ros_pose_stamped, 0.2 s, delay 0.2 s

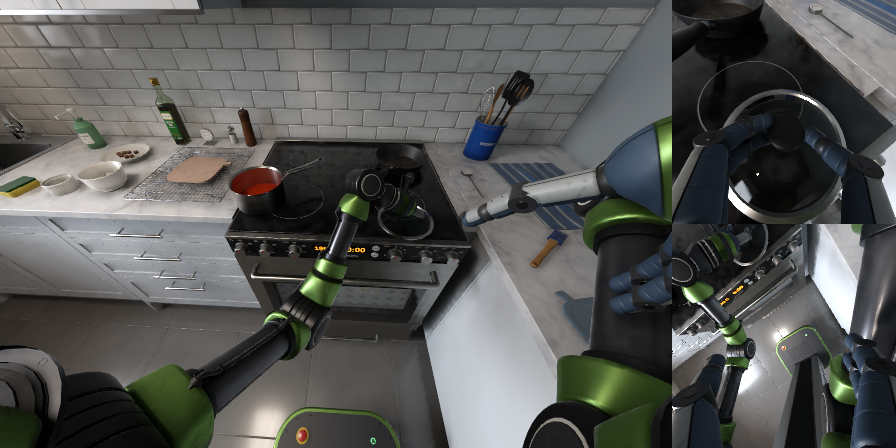R 266 -200 1254, 27 8 -96, -45 -87 -20, 126, tips 0 -75 146, 12 74 147, -12 74 147. L 659 -190 971, 60 -42 -68, -57 -82 0, 35, tips 0 29 146, 12 -21 146, -12 -24 147. Camera 115 2 1431, 71 4 -70, 5 -100 0
right_pose: {position: {x: 0.2658, y: -0.2002, z: 1.2543}, orientation: {x: -0.960, y: 0.244, z: -0.121, w: 0.071}}
right_gripper: {position: 0.1261}
right_thumb: {thumb_x: 0.0000, thumb_y: -0.0748, thumb_z: 0.1456}
right_index: {index_x: 0.0115, index_y: 0.0736, index_z: 0.1467}
right_middle: {middle_x: -0.0115, middle_y: 0.0736, middle_z: 0.1467}
left_pose: {position: {x: 0.6595, y: -0.1898, z: 0.9711}, orientation: {x: 0.874, y: -0.275, z: 0.383, w: 0.118}}
left_gripper: {position: 0.0350}
left_thumb: {thumb_x: 0.0000, thumb_y: 0.0293, thumb_z: 0.1459}
left_index: {index_x: 0.0115, index_y: -0.0212, index_z: 0.1464}
left_middle: {middle_x: -0.0115, middle_y: -0.0244, middle_z: 0.1471}

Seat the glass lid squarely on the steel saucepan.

right_pose: {position: {x: 0.2662, y: -0.2002, z: 1.2543}, orientation: {x: -0.960, y: 0.244, z: -0.122, w: 0.071}}
left_pose: {position: {x: 0.6602, y: -0.1902, z: 0.9699}, orientation: {x: 0.875, y: -0.274, z: 0.381, w: 0.120}}
left_gripper: {position: 0.0147}
left_thumb: {thumb_x: 0.0000, thumb_y: -0.0012, thumb_z: 0.1337}
left_index: {index_x: 0.0115, index_y: -0.0007, index_z: 0.1390}
left_middle: {middle_x: -0.0115, middle_y: -0.0022, middle_z: 0.1390}
